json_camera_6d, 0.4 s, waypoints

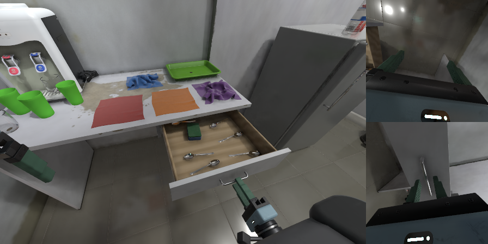R 194 220 460, -29 -58 77, -3 -79 -61, 32. L -306 108 224, 0 73 68, -96 20 -22, 110. Base. Head -17 43. Camera 514, 0 -73 -68
{"right": {"position": [0.194, 0.220, 0.460], "rotation": [-0.957, 0.198, -0.212, -0.029, -0.793, -0.608], "gripper": 0.032}, "left": {"position": [-0.306, 0.108, 0.224], "rotation": [0.295, 0.653, -0.698, -0.955, 0.202, -0.216], "gripper": 0.110}, "base": [0.000, 0.000, 0.000], "head": [-0.299, 0.752]}

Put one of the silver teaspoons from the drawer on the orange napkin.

{"right": {"position": [0.201, 0.216, 0.424], "rotation": [-0.957, 0.194, -0.215, 0.014, -0.711, -0.703], "gripper": 0.032}, "left": {"position": [-0.306, 0.107, 0.224], "rotation": [0.295, 0.653, -0.697, -0.955, 0.202, -0.216], "gripper": 0.110}, "base": [0.000, 0.000, 0.000], "head": [-0.301, 0.751]}
